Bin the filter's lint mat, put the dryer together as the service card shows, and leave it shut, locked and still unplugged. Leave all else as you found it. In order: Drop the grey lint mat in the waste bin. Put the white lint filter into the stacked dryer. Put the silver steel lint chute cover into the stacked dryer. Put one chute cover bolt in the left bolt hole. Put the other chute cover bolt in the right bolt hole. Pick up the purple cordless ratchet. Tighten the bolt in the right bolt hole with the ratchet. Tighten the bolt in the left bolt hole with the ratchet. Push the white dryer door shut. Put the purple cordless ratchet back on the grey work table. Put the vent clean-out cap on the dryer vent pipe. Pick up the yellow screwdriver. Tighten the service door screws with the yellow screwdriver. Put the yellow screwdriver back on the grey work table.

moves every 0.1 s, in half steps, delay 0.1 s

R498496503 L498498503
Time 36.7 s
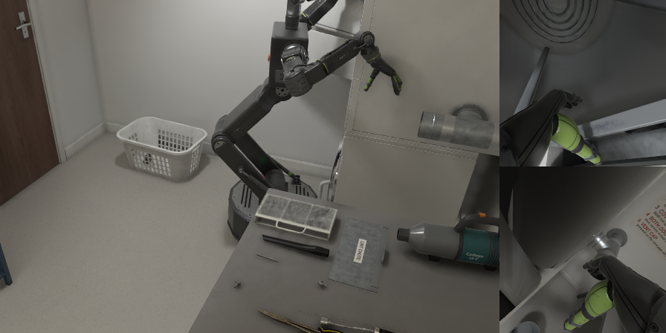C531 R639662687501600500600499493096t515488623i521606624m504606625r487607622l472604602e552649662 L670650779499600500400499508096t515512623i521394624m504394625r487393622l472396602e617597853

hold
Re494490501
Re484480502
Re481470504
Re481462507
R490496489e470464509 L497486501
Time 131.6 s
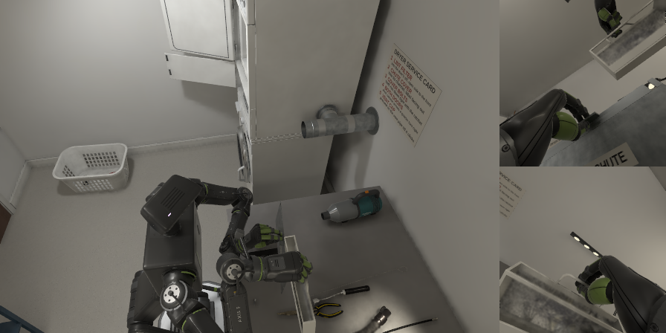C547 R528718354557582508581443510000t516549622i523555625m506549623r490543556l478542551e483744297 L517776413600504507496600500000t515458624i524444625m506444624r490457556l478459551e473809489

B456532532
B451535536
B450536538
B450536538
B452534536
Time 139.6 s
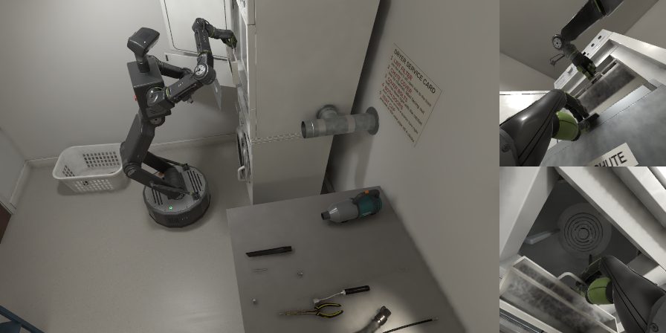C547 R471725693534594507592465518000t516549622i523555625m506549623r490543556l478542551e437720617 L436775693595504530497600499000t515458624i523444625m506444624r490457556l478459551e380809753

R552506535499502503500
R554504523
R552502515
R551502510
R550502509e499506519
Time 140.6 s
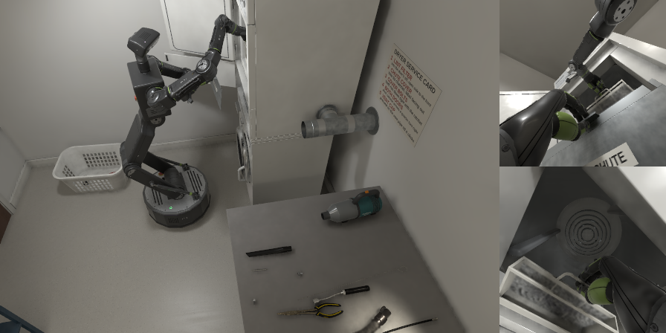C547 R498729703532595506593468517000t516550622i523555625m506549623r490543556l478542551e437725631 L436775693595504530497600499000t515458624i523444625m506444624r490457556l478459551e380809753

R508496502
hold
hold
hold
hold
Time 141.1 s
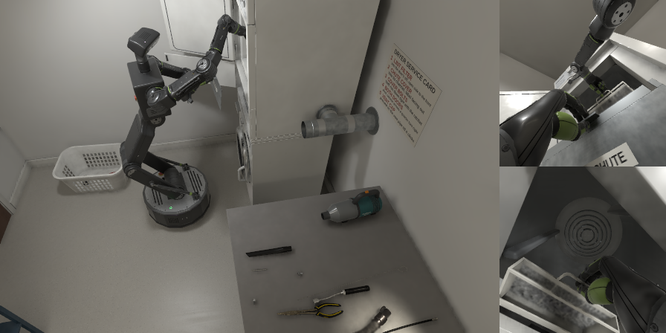C547 R500729703532595506593467517000t516550622i523555625m506549623r490543556l478542551e436725632 L436775693595504530497600499000t515458624i523444625m506444624r490457556l478459551e380809753

hold
hold
hold
hold
hold
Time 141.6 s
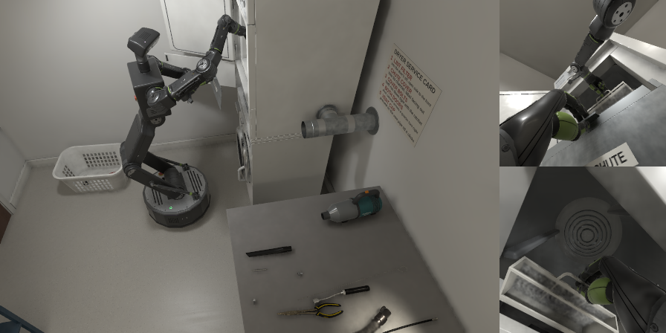C547 R500729703532595506593467517000t516550622i523555625m506549623r490543556l478542551e437725632 L436775693595504530497600499000t515458624i523444625m506444624r490457556l478459551e380809753

R498496497
hold
hold
hold
R495498498
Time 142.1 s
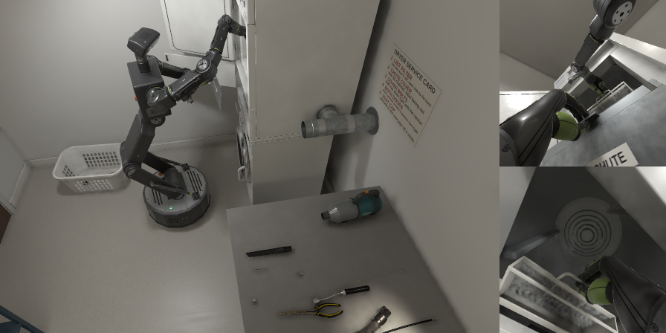C547 R500729703532595506593467517000t516550622i523555625m506549623r490543556l478542551e437725632 L436775693595504530497600499000t515458624i523444625m506444624r490457556l478459551e380809753

hold
hold
hold
R497498499
R497498499500502500500
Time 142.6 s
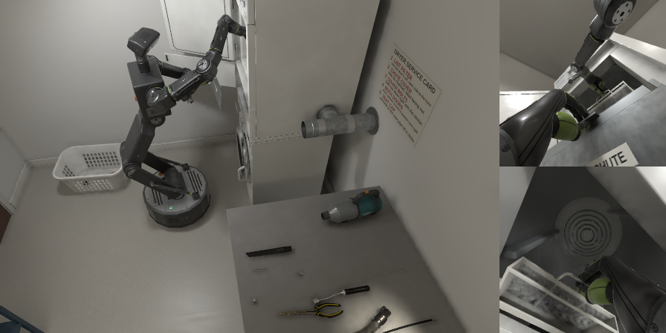C547 R500729703532595506593467517000t516550622i523555625m506549623r490543556l478542551e437725631 L436775693595504530497600499000t515458624i523444625m506444624r490457556l478459551e380809753

R496502500
R496504500
R497506502
R497506502
R497508502
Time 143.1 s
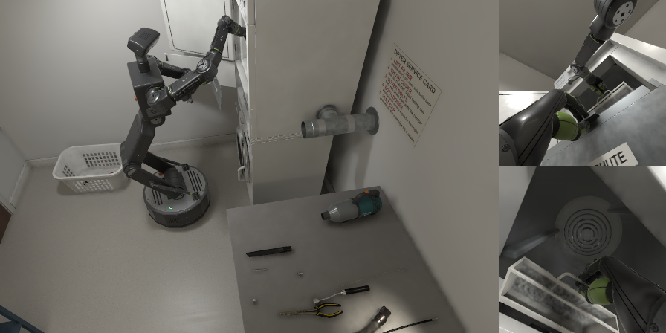C547 R500731704532595506593468516000t516550622i523555625m506549623r490543556l478542551e437726632 L436775693595504530497600499000t515458624i523444625m506444624r490457556l478459551e380809753

R497510502
R497510502
R496510500500502500500
R496508500
R496508500
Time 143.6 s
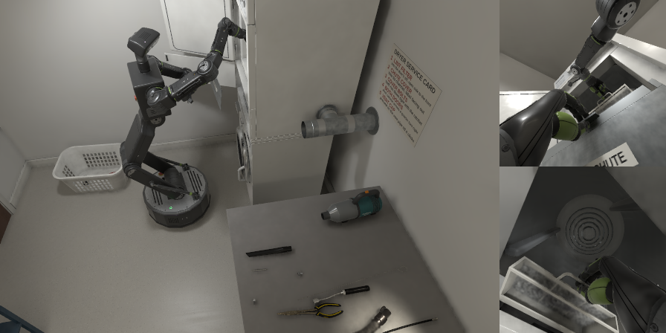C547 R500734704532595505593468515000t516550622i523555625m506549623r490543556l478542551e438728631 L436775693595504530496600499000t515458624i523444625m506444624r490457556l478459551e380809753

R495510498
R492510498
R485504497
R479500496
R475496496
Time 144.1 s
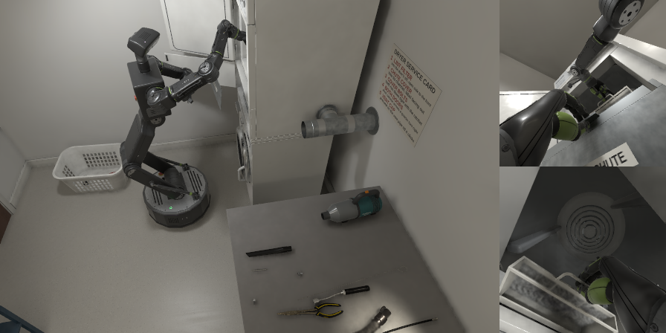C547 R498737704532595505593468515000t516550622i523555625m506549623r490543556l478542551e439729629 L436775693595504530496600499000t515458624i523444625m506444624r490457556l478459551e380809753

R475496496e499492489
R480500497
R489504497
R499508498
R504508500
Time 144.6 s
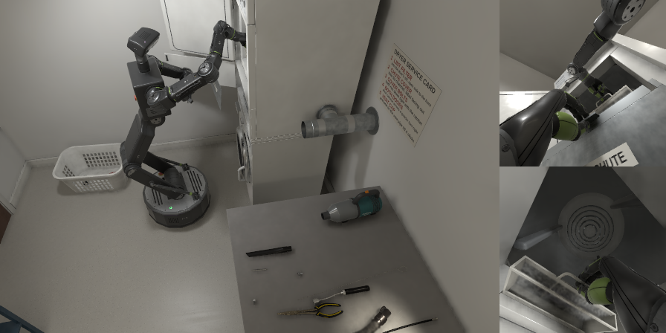C547 R494738703532595505593468515000t516550622i523555625m506549623r490543556l478542551e439728627 L436775693595504530497600499000t515458624i523444625m506444624r490457556l478459551e380809753

R504506500
R503504501
R500502500
hold
R497498499
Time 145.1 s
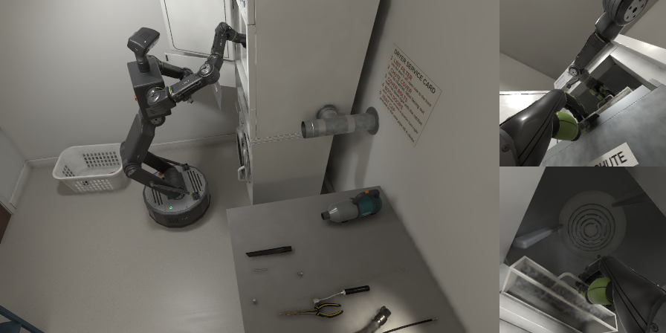C547 R496740704532595505593468515000t516550622i523555625m506549623r490543556l478542551e440729627 L436775693595504530496600499000t515458624i523444625m506444624r490457556l478459551e380809753

hold
hold
hold
R502508499
R505522502
R510530501 Lt501487495
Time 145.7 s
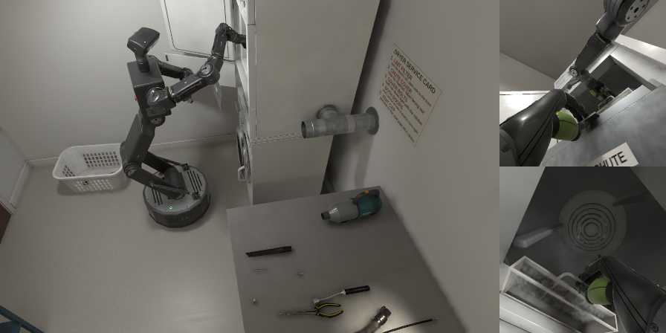C547 R497742704532595505593468515000t516550622i523555625m506549623r490543556l478542551e441731627 L436775693595504530497600499000t515458624i523444625m506444624r490457556l478459551e380809753

R510530501499498498500
R509530500
R507534501
R507538501502500499500
R507540501
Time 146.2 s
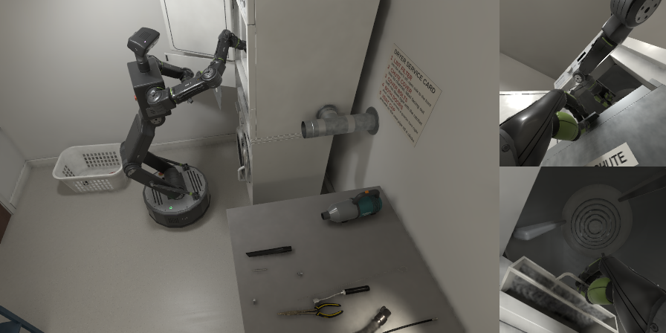C547 R500752705533594505593467516000t516550622i523555625m506549623r490543556l478542551e443736626 L436775693595504530497600499000t515458624i523444625m506444624r490457556l478459551e380809753

R504540500
R503540501e506518499
R502542499e505516493
R500542500
R500538500
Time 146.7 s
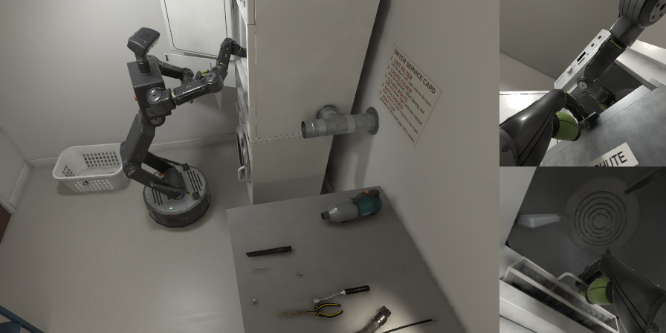C547 R502765705533594506593467516000t516550622i523555625m506549623r490543556l478542551e445742624 L436775693595504530496600499000t515458624i523444625m506444624r490457556l478459551e380809753

R499532498
R497526499
R497520499
R496510500
Rt502515493
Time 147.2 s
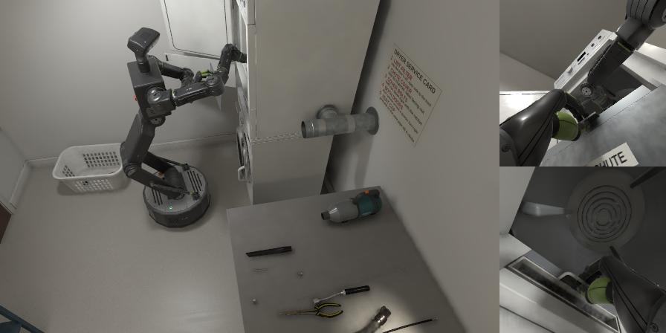C547 R502771705533594506593467516000t516550622i523555625m506549623r490543556l478542551e446745624 L436775693595504530497600499000t515458624i523444625m506444624r490457556l478459551e380809753

R497500499i498488496
hold
hold
hold
Rt501511494i498491496m500496497r500500501
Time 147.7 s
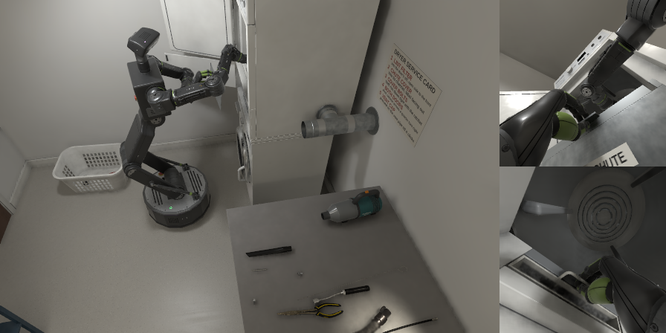C547 R502772705533594506593467516000t516550622i524555626m506549623r490543556l478542551e446746624 L436775693595504530497600499000t515458624i523444625m506444624r490457556l478459551e380809753

R497496499t500498499i499499498m500504500r500499502l501498502
Rt499481502i500510500m500515502r500499505l501498506
Rt498476503i501513501m500517503r500498505l501498507
R496496500t498478503i500511501m500515503r500499504l500499505
Rm500507501l500499504
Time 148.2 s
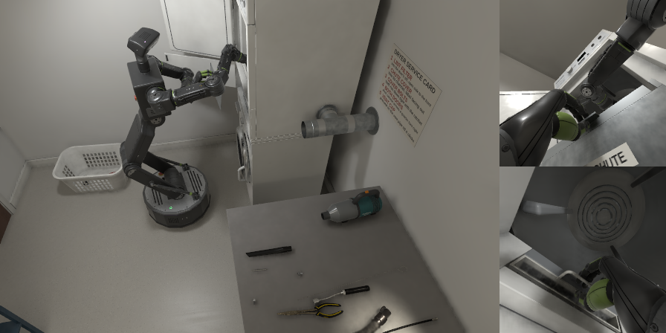C547 R502772705533594505593467516022t515529624i525566626m506566626r490541562l479540558e446745624 L436775693595504530497600499000t515458624i523444625m506444624r490457556l478459551e380809753

Rr500500502l500500502
R497498499t501499500i499500499m501500499r500500502l500500501
Rr500500502
Rr500500502
hold
Rr500499501
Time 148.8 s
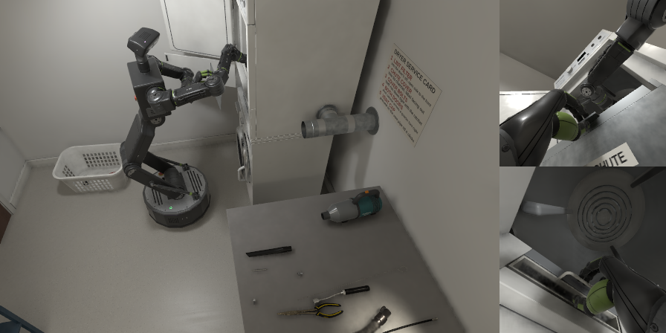C547 R502772705533594506593467516026t515526624i523567625m507567625r490541565l478539559e446745624 L436775693595504530497600499000t515458624i523444625m506444624r490457556l478459551e380809753

Rr500499501
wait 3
R490476499 L511508503501502497500
R482454496 L526518506502504495500
R477442496 L533524507502504495500
R473444492 L533524507502504495500
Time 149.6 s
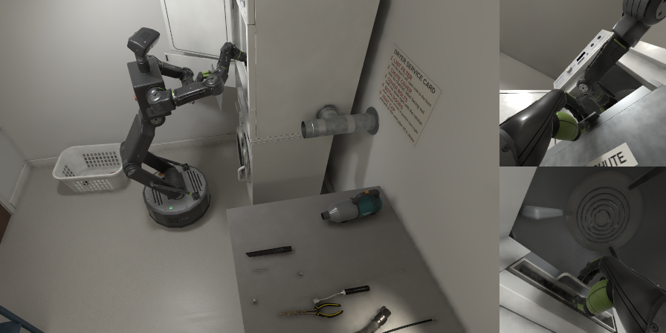C547 R500766704533594506593467516026t515526624i523567625m507567625r490540566l478539559e445742623 L440778694596501529499600500000t515458624i523444625m506444624r490457556l478459551e379809755

R451448481499500503500e491464484 L534524504502504495500
R428452469 L534522504501504493500
R410458461500500500500 L532522505502504492500e505492502
R401466457 L533524507503504494500e505492502
R400470455 L533524507502504495500e506496499
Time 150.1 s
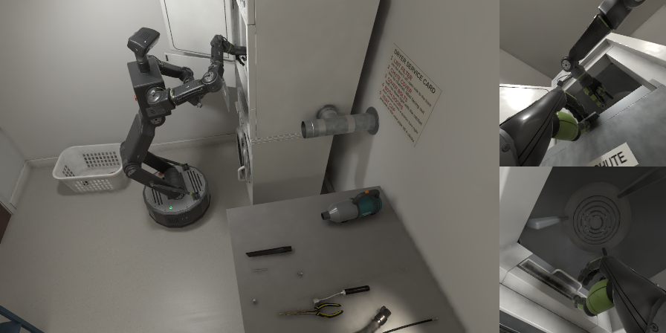C547 R483753697532594506593467516026t515526624i523567625m507567625r490540566l478539559e443734615 L450785695597495525505600501000t515458624i523444625m506444624r490457556l478459551e380807756

R401470454 L535524506502504495500e506498494
R409472443499492503500e485470444 L535524506502504495500e507498492
R421478427499484503500e481474417 L533522507502504495500
R445486414499474503500e482500393 L532524505502504495500
R468494406497466504500 L535522506502504495500
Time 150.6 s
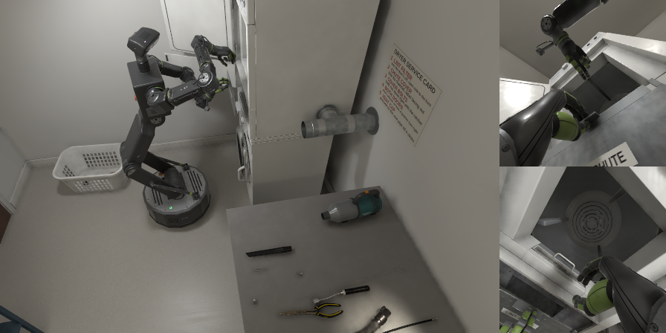C547 R459747682532594508591467524026t515526624i523567625m507567625r490540566l478539559e439728596 L460792697597489521511599502000t515458624i523444625m506444624r490457556l478459551e381807754

R481500403498462505500 L537522505502504495500
R485500408500462504500 L535524506502504495500
R486498416499466503500 L533524507502504495500
R485498431498470501500 L527520508502502495500
R489498463498482501500 L516510507
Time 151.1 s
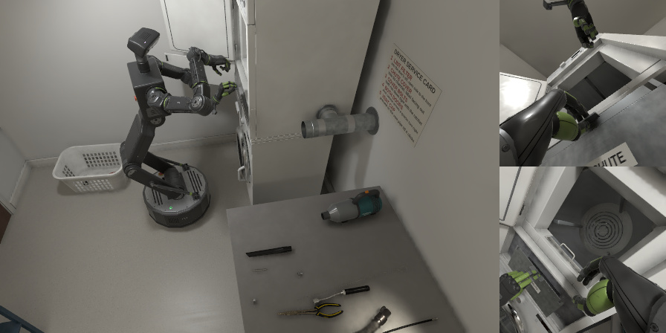C547 R455747657526595517579469553026t515526624i523567625m507567625r490540566l478539559e431742566 L471799698597484517516599503000t515458624i523444625m506444624r490457556l478459551e384808749

R494498490
hold
R497496504500500500500
L498498501
L509498500
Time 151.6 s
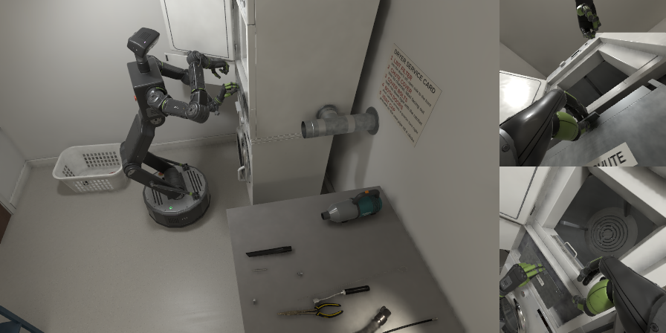C547 R454747655525595518576469557026t515526624i523567625m507567625r490540566l478539559e430743564 L472800699597483518517599503000t515458624i523444625m506444624r490457556l478459551e384808748

L521498500499502498500
L526498502
L525500504
L523500505
L524498503
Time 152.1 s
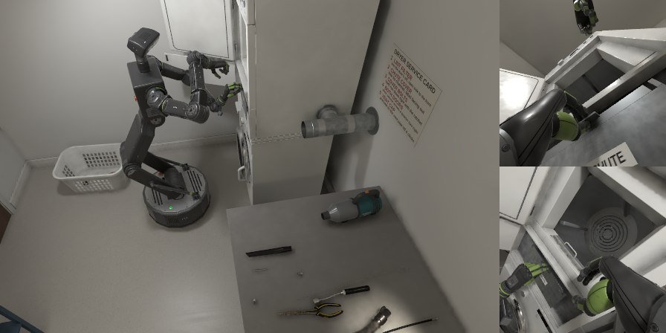C547 R454747654525595518576469557026t515526624i523567625m507567625r490540566l478539559e430743564 L479801699597483517517598503000t515458624i523444625m506444624r490457556l478459551e387808744

L524498503
L522500502
L513500502
hold
Lt500488496
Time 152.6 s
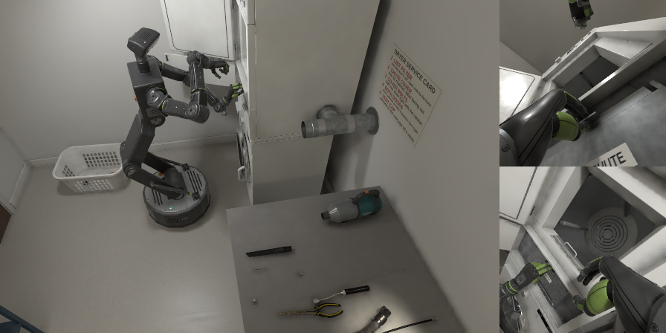C547 R454747654525595518576469557026t515526624i523567625m507567625r490540566l478539559e430743564 L484802699597482517517598503000t515458624i523444625m506444624r490457556l478459551e389807740

hold
hold
L501496502
L506496503502500499500
L497496502500500500500
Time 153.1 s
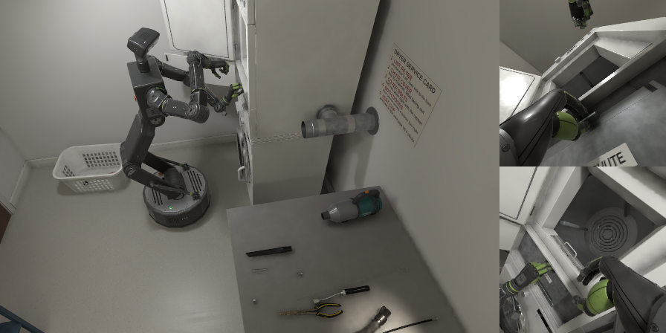C547 R454747654525595518576469557026t515526624i523567625m507567625r490540566l478539559e430743564 L484802699597482517517598503000t514458624i523444625m506444624r490457556l478459551e389807740

L497496502
Lt501487495
hold
hold
hold
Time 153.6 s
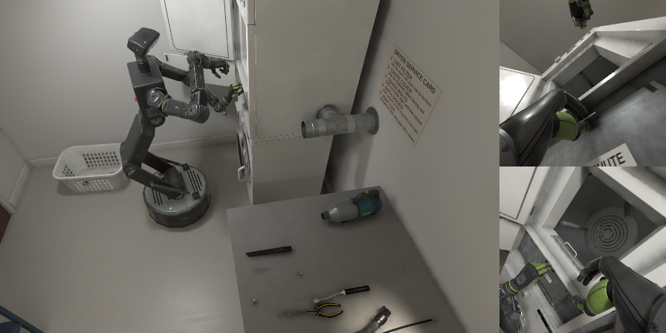C547 R454747654525595518576469557026t515526624i523567625m507567625r490540566l478539559e430743564 L484802699597483517517599502000t514458624i523444625m506444624r490457556l478459551e389807740

hold
L498502501502500499500
L498506501
L498508501
L498508501
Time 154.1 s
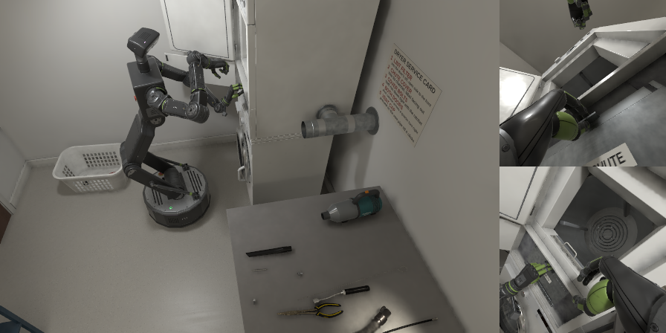C547 R454747654525595518576469557026t515526624i523567625m507567625r490540566l478539559e430743564 L484803699597482517517598503000t514458624i523444625m506444624r490457556l478459551e389808739

L497508502
L497508502
L498508501
L497508499
L498508501
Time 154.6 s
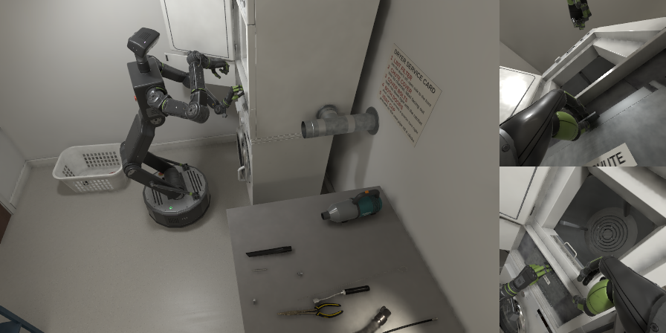C547 R454747654525595518576469557026t515526624i523567625m507567625r490540566l478539559e430743564 L484807699597482517517598503000t514458624i523444625m506444624r490457556l478459551e389809738

L498508501
L497508502
L497508502
L498508501
L498506501
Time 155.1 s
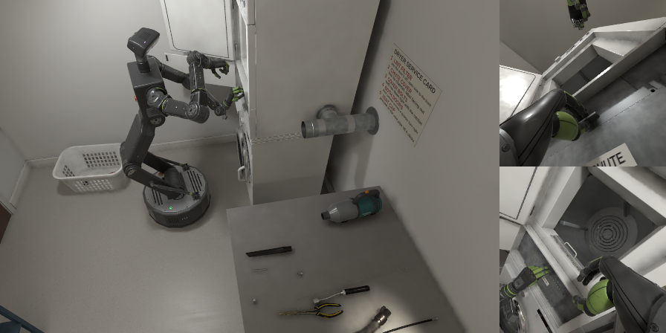C547 R454747654525595518576469557026t515526624i523567625m507567625r490540566l478539559e430743564 L484810699597483517517598503000t514458624i523444625m506444624r490457556l478459551e389810736

L497506502
L497508502
L498510501
L498496501
Lt501490496i499510496
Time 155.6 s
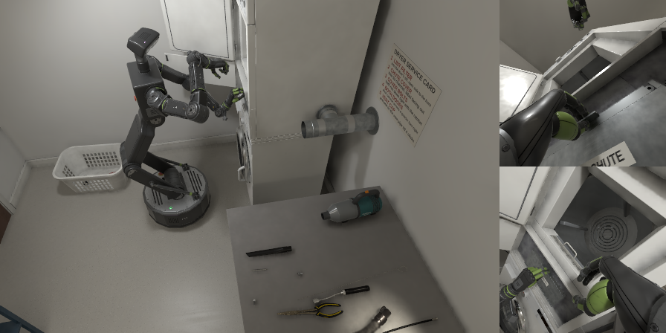C547 R454747654525595518576469557026t515526624i523567625m507567625r490540566l478539559e430743564 L484811699597482517518598503000t515457624i523443625m506442625r490457556l478459551e389811735

hold
hold
hold
hold
L498494501499500503500
L498490501499500510500
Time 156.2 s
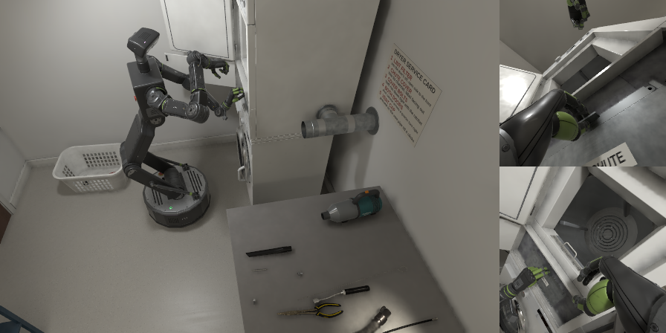C547 R454747654525595518576469557026t515526624i523567625m507567625r490540566l478539559e430743564 L484811699597483517516599503000t515458624i524444625m506443624r490457556l478459551e388811736

L499490503497500515500t502488495i498508497
L497492504496500518500
L497494504496500518500
L499496503498500513500
hold
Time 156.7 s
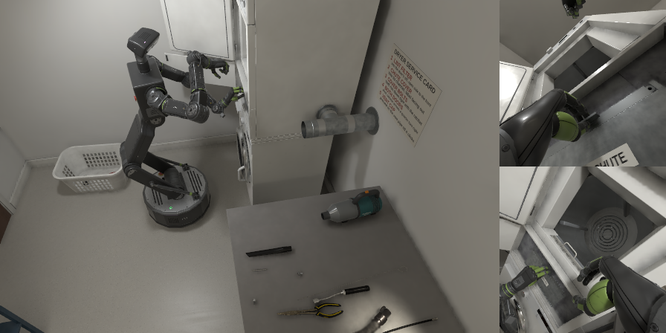C547 R454747654525595518576469557026t515526624i523567625m507567625r490540566l478539559e430743564 L484810699599499517501600500000t515459624i524445625m506444624r490457556l478459551e386810742

L498498501501500502500
hold
hold
hold
L496500500t501493498i499504499m500502500
L492500502t500501500i500501500m500501500
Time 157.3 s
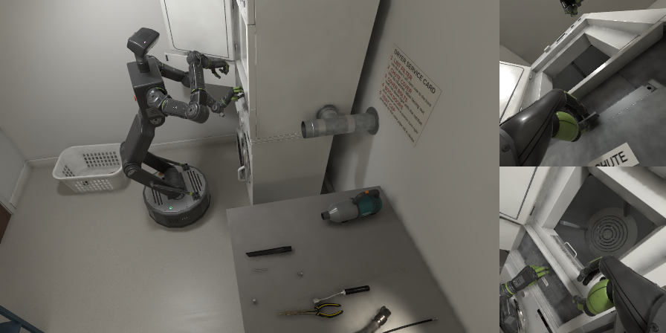C547 R454747654525595518576469557026t515526624i523567625m507567625r490540566l478539559e430743564 L484811699598499517501600500000t515459624i524444625m506444624r490457556l478459551e386810743

Lt500502500i500498500m500498500
Lt500504500i500496500m500496500
Lt500510500i500491500m500491500r500501502l500501501
Lt500511500i500491500m500491500r500503503l501502505
Li500495500m500495500r500502506
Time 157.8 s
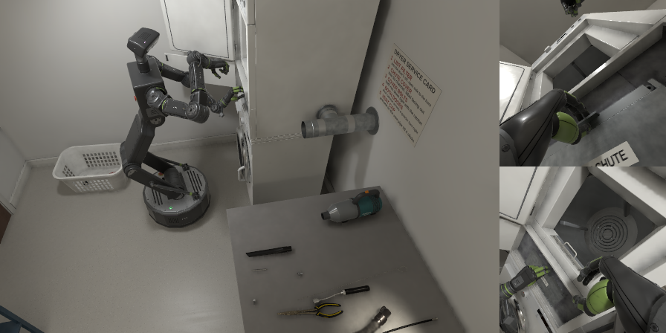C547 R454747654525595518576469557026t515526624i523567625m507567625r490540566l478539559e430743564 L484811700599500517500600501017t515468624i524436625m506436625r490458557l478460552e386810743

Lr500501504
Ll500499504
Lr500500502l500500503
L493496499r500500502l500500503
L475496496r500500502
